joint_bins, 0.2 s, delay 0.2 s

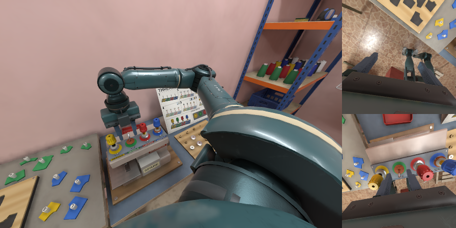R joints 93 52 -84 116 96 -97 85, 402 -198 1015, -1 1 -100, -34 -94 0, 41. L joints -6 114 26 123 120 -92 40, 323 329 1112, 0 0 -100, 0 -100 0, 110. Torso joints 397. Base. Head -51 37. Camera 84 -68 1339, 50 -62 -60, -78 -63 0

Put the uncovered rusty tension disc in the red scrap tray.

127 128 127 128 127 129 128 95 128 128 128 128 128 128 128 255 128 128 128 128 128 128
